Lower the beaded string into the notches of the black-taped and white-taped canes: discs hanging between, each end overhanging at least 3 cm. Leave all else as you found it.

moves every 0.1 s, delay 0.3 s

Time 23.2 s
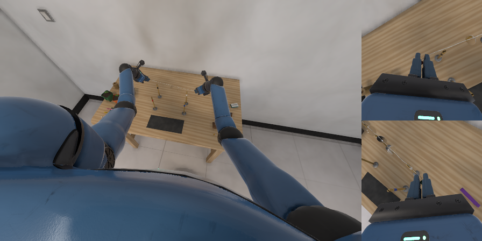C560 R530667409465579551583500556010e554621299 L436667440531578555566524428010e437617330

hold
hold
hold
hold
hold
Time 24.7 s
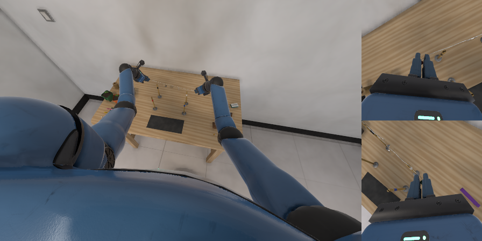C560 R530667409465579551583500556010e554621299 L436667440531578555566524428010e437617330

hold
hold
hold
hold
hold
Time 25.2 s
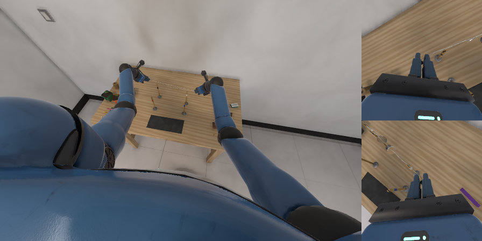C560 R530667409465579551583500556010e554621299 L436667440531578555566524428010e437617330

hold
hold
hold
hold
hold
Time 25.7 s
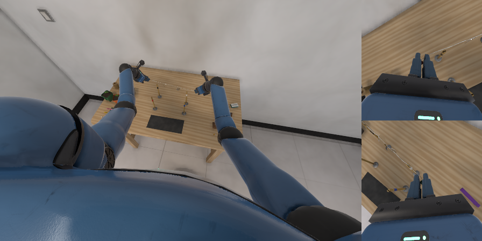C560 R530667409465579551583500556010e554621299 L436667440531578555566524428010e437617330

hold
hold
hold
hold
hold
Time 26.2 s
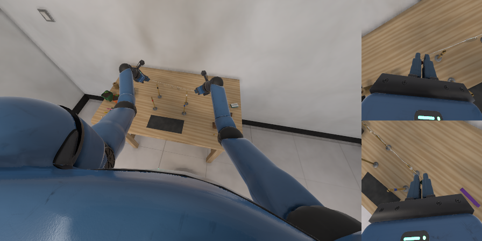C560 R530667409465579551583500556010e554621299 L436667440531578555566524428010e437617330

hold
hold
hold
hold
hold
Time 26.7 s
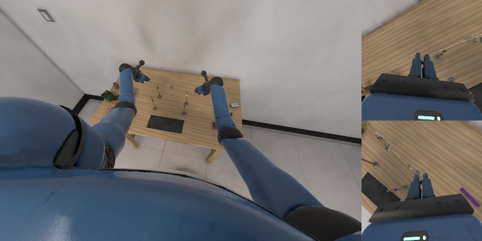C560 R530667409465579551583500556010e554621299 L436667440531578555566524428010e437617330

hold
R501503499 L499503499
R501507500 L499507499
R501510500 L499510499
R501510500 L499510500
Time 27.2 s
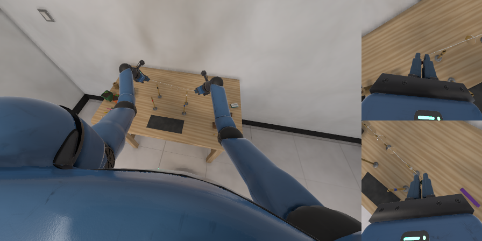C560 R530667409465579551583500556010e554621299 L436667440531578555566524428010e437617330

R501508500 L499507500
R501504500 L500504500
R500501500
hold
hold
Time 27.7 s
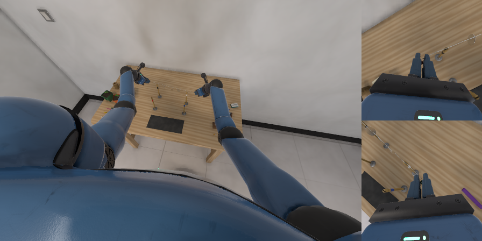C560 R530672409465579551583500556010e554621300 L436672440531578555566524428010e436617330

hold
hold
hold
R501500500 L499500501
hold
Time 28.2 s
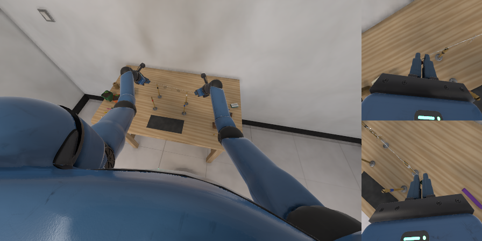C560 R530672410465579551583500556010e554621300 L436672440531578555566524428010e437617331

hold
R500500500
hold
hold
hold
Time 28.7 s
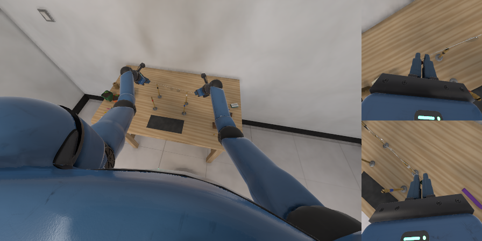C560 R530672410465579551583500556010e554621300 L436672440531578555566524428010e436616331

hold
hold
hold
hold
hold
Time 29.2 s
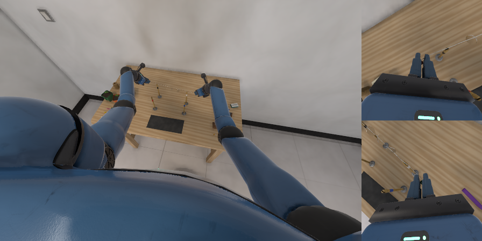C560 R530672410465579551583500556010e554621300 L436672440531578555566524428010e436616331

hold
hold
hold
hold
hold
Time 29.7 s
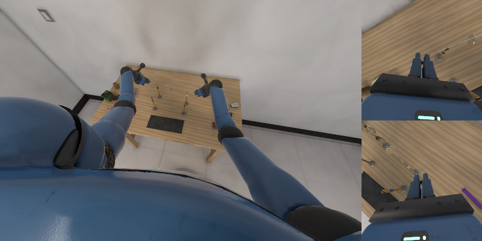C560 R530672410465579551583500556010e554621300 L436673440531578555566524428010e436616331

hold
hold
hold
hold
hold
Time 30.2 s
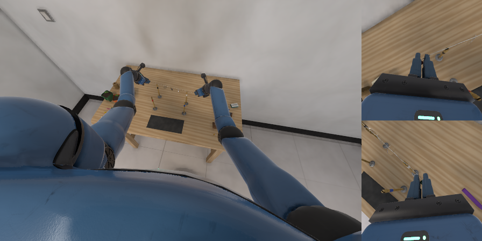C560 R530672410465579551583500556010e554621300 L436673440531578555566524428010e436616331

hold
hold
hold
hold
hold
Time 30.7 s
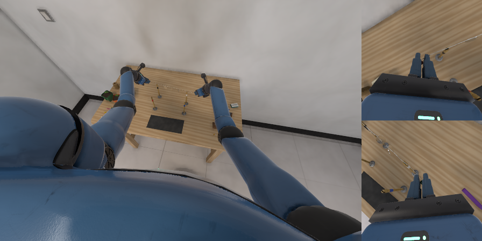C560 R530672410465579551583500556010e554621300 L436673440531578555566524428010e436616331

hold
hold
hold
hold
hold
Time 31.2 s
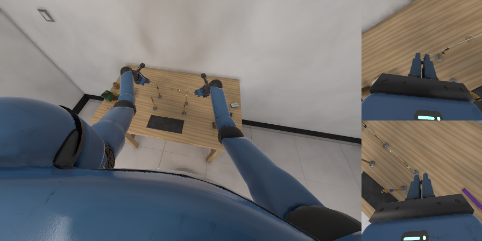C560 R530672410465579551583500556010e554621300 L436673440531578555566524428010e436616331

hold
hold
hold
hold
hold
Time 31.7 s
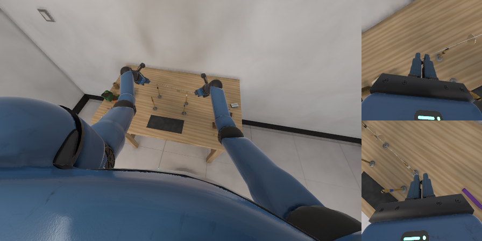C560 R530672410465579551583500556010e554621300 L436672440531578555566524428010e436616331

hold
hold
hold
hold
hold
